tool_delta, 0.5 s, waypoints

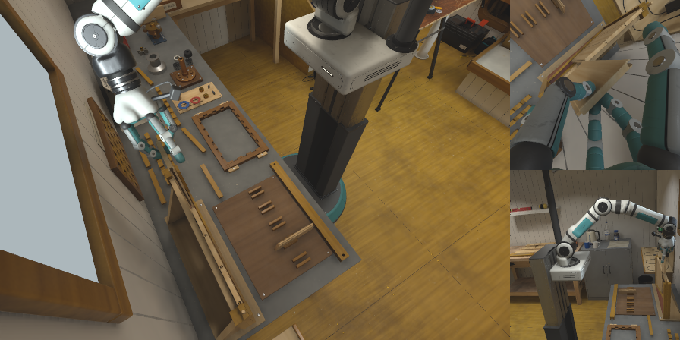R -233 493 371, 26 86 -43, -86 0 -51, 6, tips 0 -13 146, 89 -29 145, 6 8 146, -6 8 145, -89 -29 145. Base. Camera 993, -2 84 54, 100 3 0

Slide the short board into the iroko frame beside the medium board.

R433501617500500501512t500531475i500500500m491475481r510477482l500500500 B500500500
